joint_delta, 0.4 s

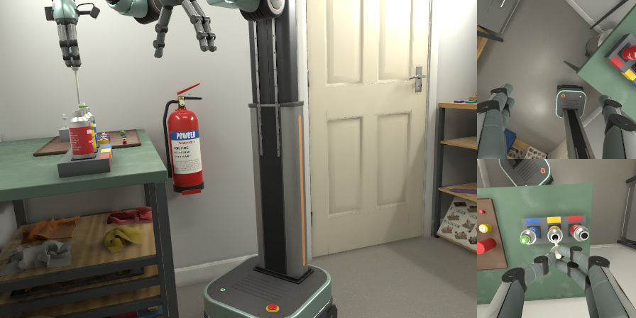R joints 49 -12 57 -6 -106 -48, 639 -122 1135, 0 4 -100, 57 82 3, 0, tips 0 -9 145, 12 10 147, -12 5 145. L joints 39 -1 77 -1 -115 90, 596 234 1134, 0 0 -100, 0 -100 0, 126, tips 0 75 145, 12 -74 147, -12 -74 147. Torso joints 945. Base. Camera 1184 843 1058, -76 -62 -20, -62 78 -6

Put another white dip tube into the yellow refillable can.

R496501496502509500500t500504498i500494498m500500501 L500500500501500500500 B500500500
